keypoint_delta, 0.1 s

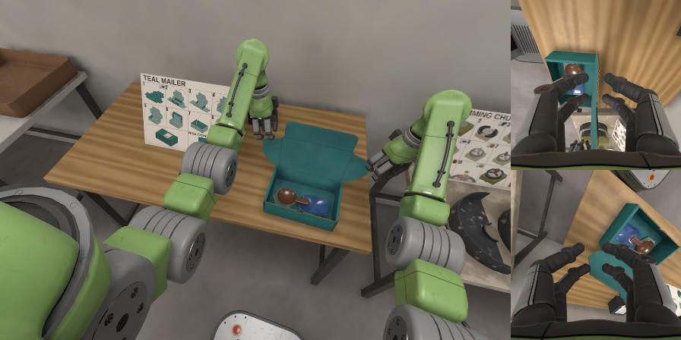R 375 589 428, -14 99 5, -95 -12 -29, 25, tips 19 -24 146, 18 17 145, -18 17 145, -18 -17 145. L 42 562 573, 20 98 -5, 25 -1 97, 21, tips 18 19 145, 18 -18 145, -18 -18 145, -18 18 145. Base. Camera 1591, 0 80 60, 100 0 0

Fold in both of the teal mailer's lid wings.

R494489519475496510514501495t500510498i500490497m500489497r500511496 L500500500501500505499500496t500502501i500497502m500497502r500503502 B500500500
